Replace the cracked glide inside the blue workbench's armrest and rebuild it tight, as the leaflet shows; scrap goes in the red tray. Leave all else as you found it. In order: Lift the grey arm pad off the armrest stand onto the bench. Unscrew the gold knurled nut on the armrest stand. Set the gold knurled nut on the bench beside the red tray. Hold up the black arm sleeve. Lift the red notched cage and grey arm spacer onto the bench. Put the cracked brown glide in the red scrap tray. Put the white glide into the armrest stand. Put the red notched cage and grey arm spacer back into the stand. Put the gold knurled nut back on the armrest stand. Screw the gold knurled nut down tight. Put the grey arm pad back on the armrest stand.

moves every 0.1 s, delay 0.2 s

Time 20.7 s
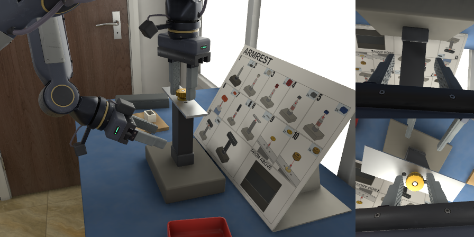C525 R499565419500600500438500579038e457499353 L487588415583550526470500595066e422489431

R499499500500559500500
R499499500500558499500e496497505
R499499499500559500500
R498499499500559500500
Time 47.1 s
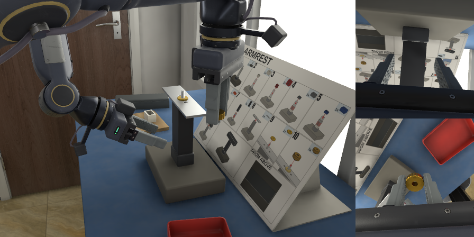C525 R514563380500600500449500414029e461501322 L487588415583550526470500595066e422489431

R499548500500520500500e510519499 L530505510
R499548500500520500500 L536506511
R498548500500520500500 L530505510
R498546500500519499500 L519502507500501500460
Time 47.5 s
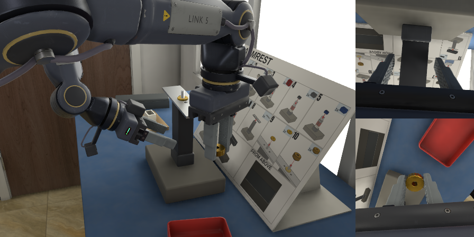C525 R514580379500600500428500431029e464506321 L494590417583550526470500595066e424491432

R498547500500519499500 L509501503500501500460
R499545500500519500500 L502500501500500500460
R499538500500516500500
R499529500500512499500e507518503 L499499501500500499460
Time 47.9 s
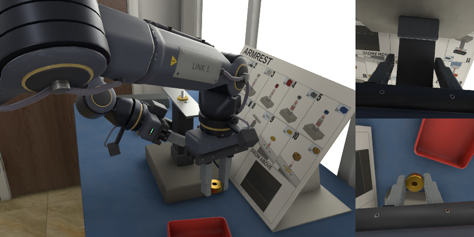C525 R514600379500600500412500453029e467513322 L504591420583550526470500596066e427495434

R499520500e505514501 L499499501500500499490
R499515500500502500500 L499499501500500500490
L499499500500500500490
hold
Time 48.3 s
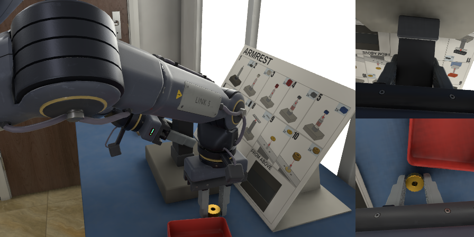C525 R514614379500600500405500470029e470520324 L504591420583550526470500595049e427495434

R498500500
hold
hold
hold
R499500500500500500517 L499490500
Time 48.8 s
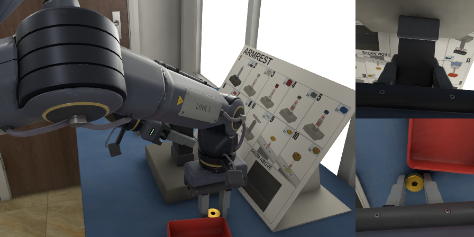C525 R514616379500600500405500470029e470521324 L504592420583550526470500595048e427495433

L499479500
L499464500
L498453500
L499446500e468470507
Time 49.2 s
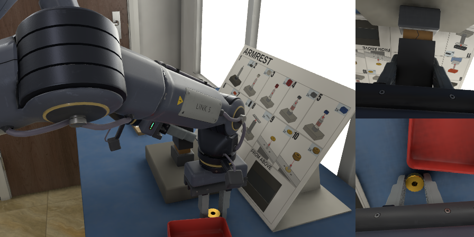C525 R514616379500600500405500470034e470521324 L504587420583550526470500595048e425492434

R499498501 L499445501
R499489501 L499442500
R499476500500500500512 L498444501
R495463500501502499500 L494451508500498500500
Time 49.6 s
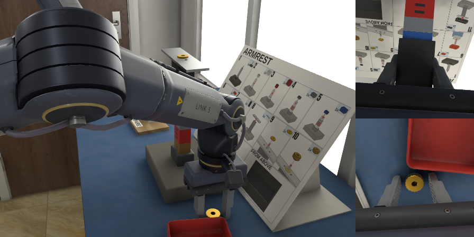C525 R514616379500600500405500470046e470522324 L504565420583550526470500595048e413480436

R491459501501504498500 L490463520500497500500
R487467502503509496500 L483481534500495500500
R485478502505513494500 L478495547500493500500
R481485500506516493500 L476502552500491500500
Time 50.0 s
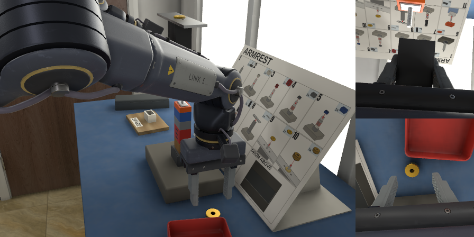C525 R512602379502600501404502474058e467513322 L501548425582550528468500595048e399472439

R479487501506517493500 L475503552500491500500
R478487501506517493500 L475503551500492500500
R478487501507517492500 L474504552500492500500
R478487501507517492500e481475495 L474504553501491500500
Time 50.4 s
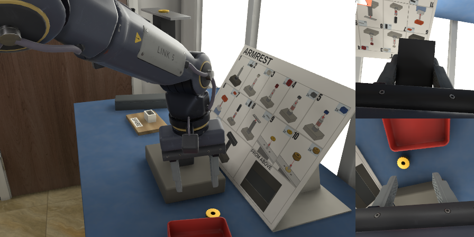C525 R505596379513599508401513497058e461502317 L492548446578550537457500590048e390469446

R479487500506517492500 L474503552501491500500
R480487501506517493500 L475503552500491500500
R480487502506517492500 L474504553500491500500
R482488504506517492500 L475503551500492500500
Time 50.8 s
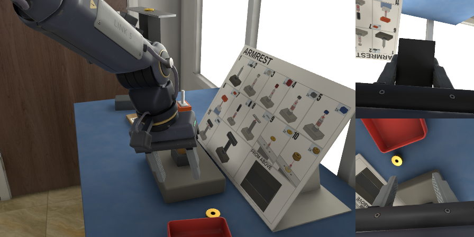C525 R496590380527596512405524522058e452491316 L481550467573550546446500584048e383468451

R484488505507517492500 L474503552500492500500
R487490507507517493500 L474503551500492500500
R489491509507517493500 L474503551501491499500
R491492513508516495500 L475503551501491499500
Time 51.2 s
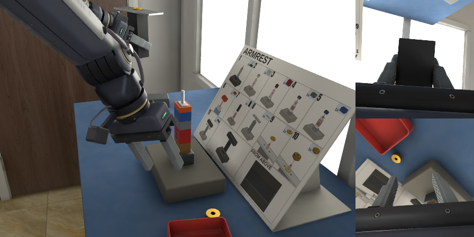C525 R490586381540591513416531546058e444481319 L471552489567550554437500578048e376467455

R492492517511514496500 L475503551500492500500
R496493522513514496500 L475502550500492500500
R498494526513514496500 L473502551500491500500
R502495529513514496500 L474503550500491500500
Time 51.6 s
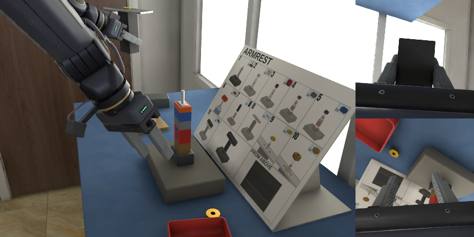C525 R486583387549586514431529566058e440478325 L461554510560550562428500570048e373468459

R505495532514514496500e511509519 L474503552500492500500
R506496532514514496500 L475503550501492500500
R506496532514515496500 L475502547501492500500
R506496532513514496500 L480502536500494500500
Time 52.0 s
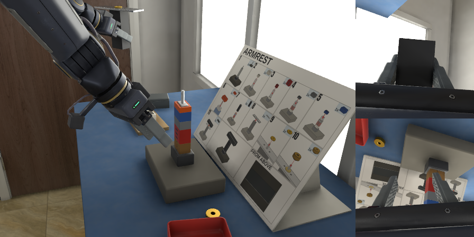C525 R488581400557580519447518583058e443479332 L451555531553550569421500561048e372470462

R506496530513513496500 L485501526500496500500
R504497523510511497500 L492499512
R502497516507508498500 L497498503
R501498508504504499500 L499497498500499500500
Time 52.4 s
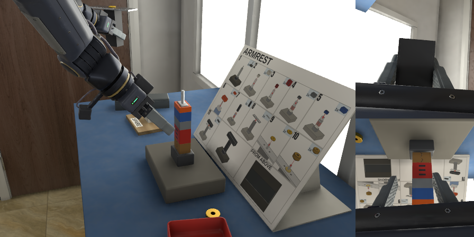C525 R490580413565573521465504594058e446484342 L443557546547550573416500554048e373472466

R500499502502501499500 L500498498
hold
hold
hold
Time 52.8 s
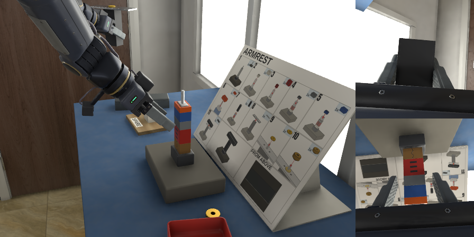C525 R491579417568571521470500595058e447485346 L444557546546550573416500554048e374472466

hold
R500499497 L499498498
L499498497
hold
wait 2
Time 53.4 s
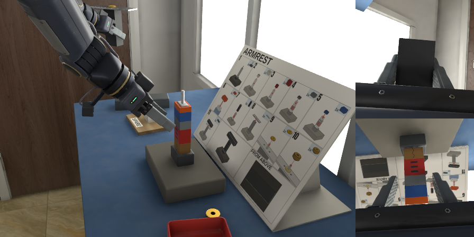C525 R491579416568571521470500595058e447485345 L443557546546550573416500554048e374472466

R505505500
R512512502
R519519505
R522522506
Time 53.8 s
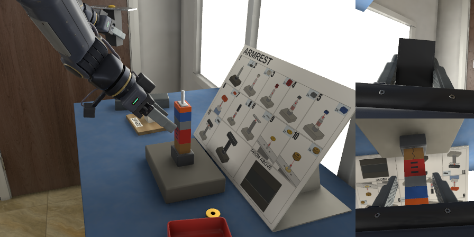C525 R493581417568571521470500595058e448486346 L443557546546550573416500554048e374472466

R518518505
R513513502
R505505500
hold
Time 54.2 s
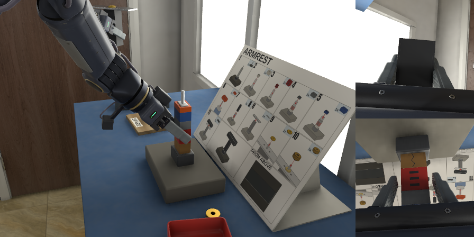C525 R501589419568571521470500595058e453493350 L444557546546550573416500554048e374472466

hold
R499499499500499500460
R500499499500499500460
R500499499500500500460
R500499499500500500460
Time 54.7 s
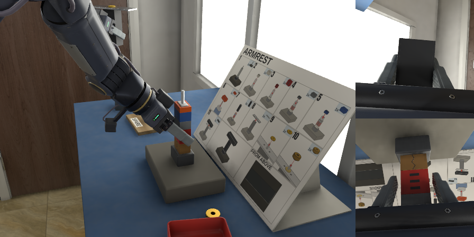C525 R501590419567571521470500595058e454494350 L443557546546550573416500554048e374472466

R499499499500500500460
hold
hold
hold
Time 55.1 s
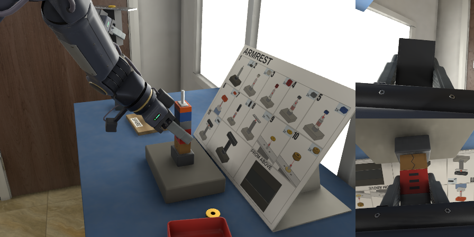C525 R502590419567571521469500595040e454494350 L444557546546550573416500554048e374472466

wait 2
R499489498
R500477498
R500462499
R500450499
R499443499
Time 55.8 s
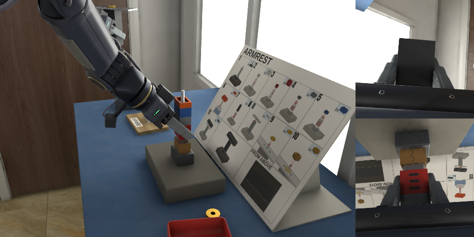C525 R502586419567571522469500595040e452492349 L444557546546550573416500554048e374472466

R498442498
R497448495
R493454490
R482472478e483485474
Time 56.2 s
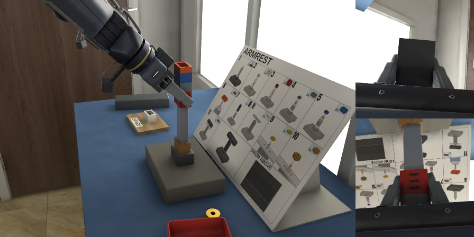C525 R501565419567571521469500595040e445482342 L443557546546550573416500554048e374472466

R472490465
R466500456
R464504455
R465514456
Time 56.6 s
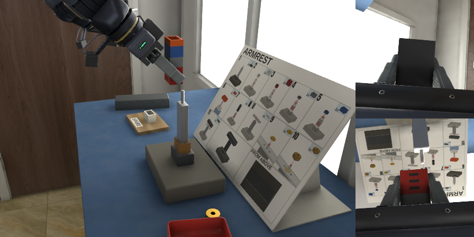C525 R495552411567571522469500595040e437475331 L444557546546550573416500554048e374472466

R471526462
R480541474 L500499499
R490551487
R495559495
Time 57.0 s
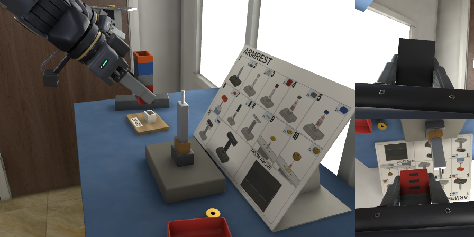C525 R481558394567571522469500595040e427470320 L443556546546550573416500554048e374472466

R498558498
R499557499
R499557499
R499557499
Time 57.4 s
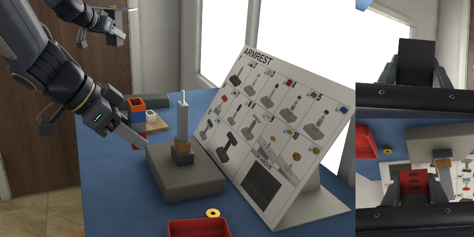C525 R479580391567571521469501595040e440478329 L444557546546550573416500554048e374472466

R499554499
R499542499
R499530499
R499520499
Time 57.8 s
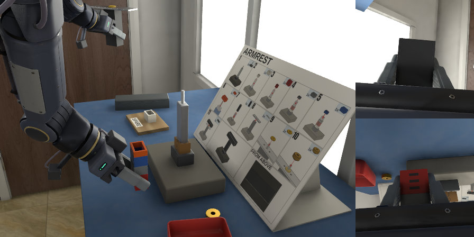C525 R479603391567571521469500595040e458496340 L444557546546550573416500554048e374472466

R499512499
R499506499
hold
hold
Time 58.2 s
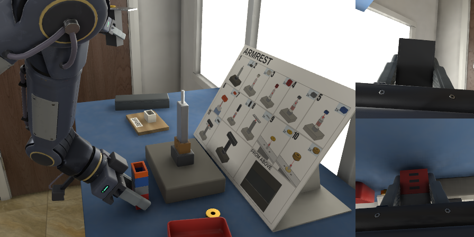C525 R479613391567571521469500595040e463506343 L444557546546550573416500554048e374472466

R499500499500500500518
hold
hold
hold
hold
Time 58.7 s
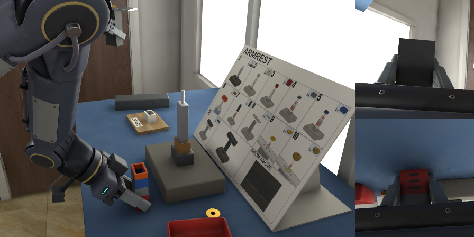C525 R479614391567571521469500595041e464507343 L444557546546550573416500554048e374472466

hold
R499498499
R493492497
R486485495
R477475492
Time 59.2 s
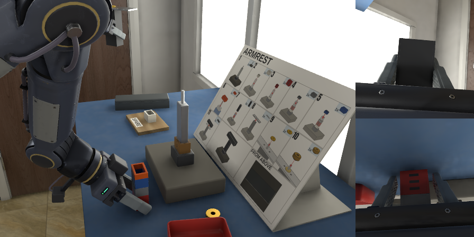C525 R479614391567571521469500595058e464507343 L444557546546550573416500554048e374472466

R473465490
R475457491
R483454494e466454483
R493457501
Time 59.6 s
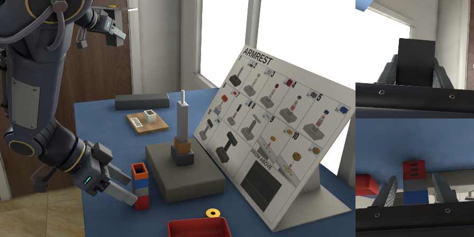C525 R471604389567571522469500595058e459499341 L444557546546550573416500554048e374472466

R503466510
R517479522
R527492531
R533498536
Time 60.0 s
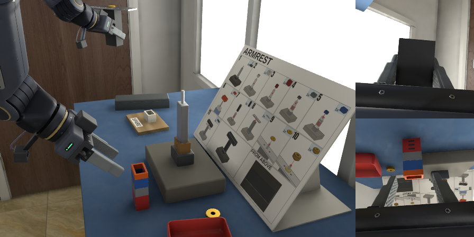C525 R467588389567571521469500595058e446483335 L443557546546550573416500554048e374472466

R534499537
R533499536
R532499534
R526499528
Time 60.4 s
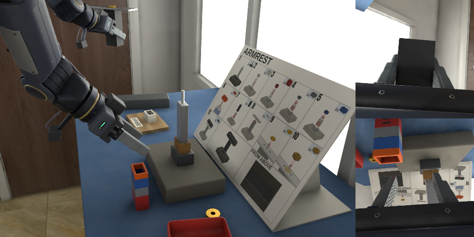C525 R480586403567571521469500595058e448485340 L444557546546550573416500554048e374472466

R517499518
R508499509
hold
hold
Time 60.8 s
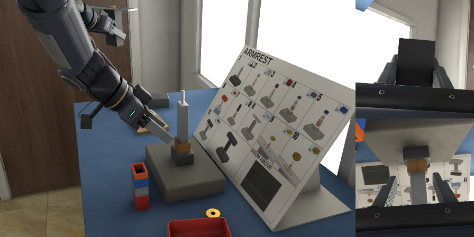C525 R491586415567571521470501595058e452490346 L444557546546550573416500554048e374472466

hold
R506505500
R512512503
R519519505
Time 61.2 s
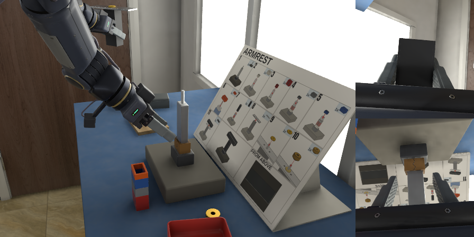C525 R491586416567571521469500595058e452490346 L444557546546550573416500554048e374472466

R520522505
R518519504
R512513503
hold
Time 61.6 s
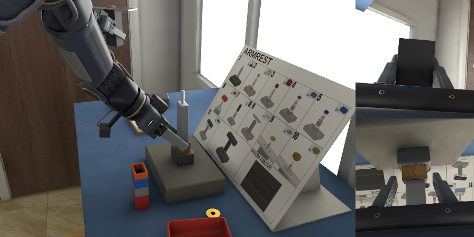C525 R499594419567571521469500595058e456497349 L444557546546550573416500554048e374472466

R501501499
hold
R499499498500500500460
R499499499500500500460
R499499499501501500460
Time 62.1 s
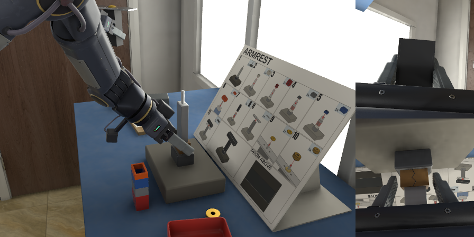C525 R502596419567571521469500595058e458500351 L444557546546550573416500554048e374472466

hold
R500500498500500500460
R500500498500499500490
R500500498500500500490
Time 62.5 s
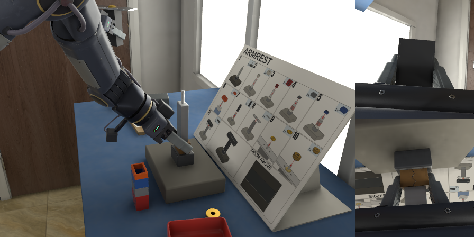C525 R501596419567571521470500595041e458500351 L444557546546550573416500554048e374472466

R499500499500500500490
hold
hold
hold
hold
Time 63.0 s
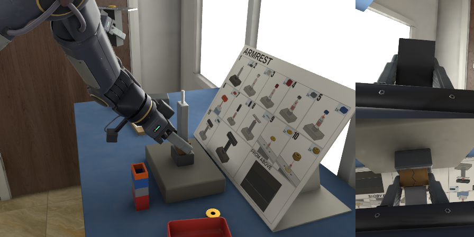C525 R502596419567571522470500595040e458500351 L444557546546550573416500554048e374472466

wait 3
R499490499
R499477499
R500460499
R499450499
R500442499
R500442499
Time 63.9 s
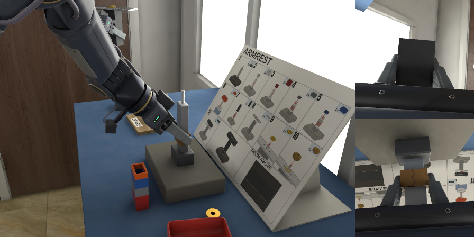C525 R502588419567571522470500595040e455495348 L444557546546550573416500554048e374472466

R500443499
R500446497
R500458488
R502476477
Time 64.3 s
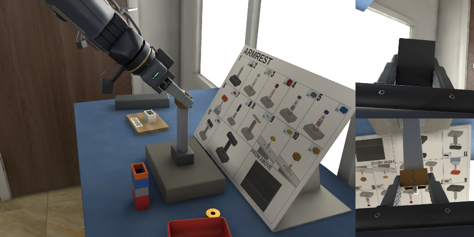C525 R502565419567571522469500595040e447484341 L444557546546550573416500554048e374472466

R504495462
R505508451e491493466
R505515444e490495464
R505516443
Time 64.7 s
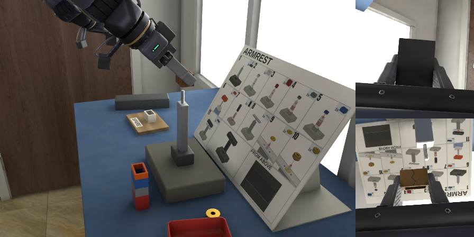C525 R503554411567571522469500595040e441478331 L444557546546550573416500554048e374472466

R506516443500499500500
R505516444
R505516444
R505517443
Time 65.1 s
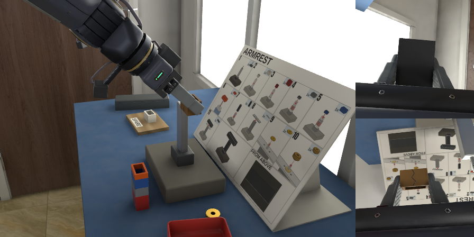C525 R505560389567571522469500595040e436476317 L444557546546550573416500554048e374472466

R505520446
R505525449
R505532457499505500500
R503539466499510500500
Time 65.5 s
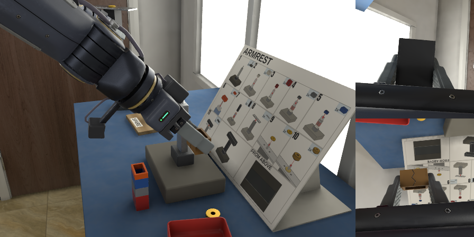C525 R508567367567571523468500595040e430475308 L444557546546550573416500554048e374472466

R502547477500515500500
R501552486500518500500
R500556493500519500500
R500553496500516499500
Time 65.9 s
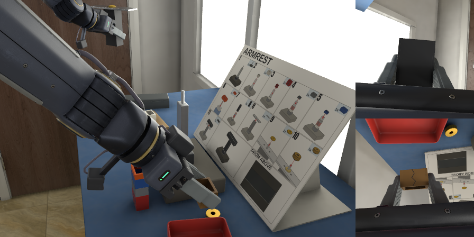C525 R509583352569571514480500598040e438483302 L444557545546550573416500554048e374472466

R499546498500510499500
R499537499
R498525499
R498516499
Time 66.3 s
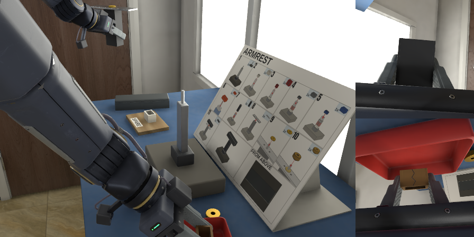C525 R510605350571571499501500600040e457502303 L444557546546550573416500554048e374472466

R499507499
hold
hold
R499500499500500500518
